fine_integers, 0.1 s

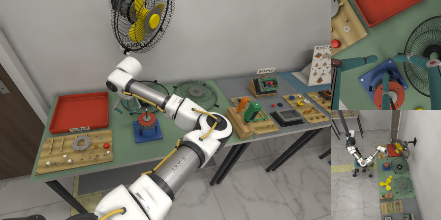R 634 -206 957, 23 15 -96, 62 -79 3, 40, tips 0 -27 200, 23 13 200, -23 13 199. Base. Camera 9 -314 1601, 69 -10 -72, -9 -99 6
63424,-20636,95718,-28780,-10045,-4205,3999,0,-2661,19967,2293,1292,19961,-2273,1315,19947,0,0,0

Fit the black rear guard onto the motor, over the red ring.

67928,-25137,97093,-28785,-7159,-5726,4009,0,-2700,19920,2263,1294,19977,-2221,1309,19952,0,-10,1
